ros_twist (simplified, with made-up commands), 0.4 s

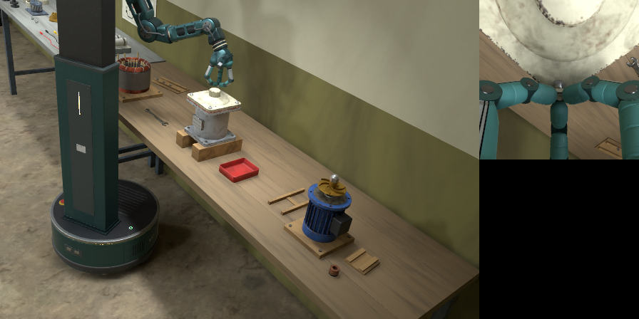R 99 -483 242, 0 0 -100, 19 98 0, 8, tips 0 -12 136, 11 6 136, -10 6 136. Base. Camera -1611 -1150 986, 82 25 -51, 37 -92 13

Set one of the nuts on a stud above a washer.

twist: {linear: {x: 0.002, y: 0.001, z: -0.011}, angular: {x: 0.00, y: 0.00, z: 0.21}}
gripper: {position: 0.000}
thumb: {thumb_x: 0.000, thumb_y: 0.000, thumb_z: 0.000}
index: {index_x: 0.000, index_y: 0.000, index_z: 0.000}
middle: {middle_x: 0.000, middle_y: 0.000, middle_z: 0.000}
cmd_vel: {linear: {x: 0.000, y: 0.000}, angular: {z: 0.000}}
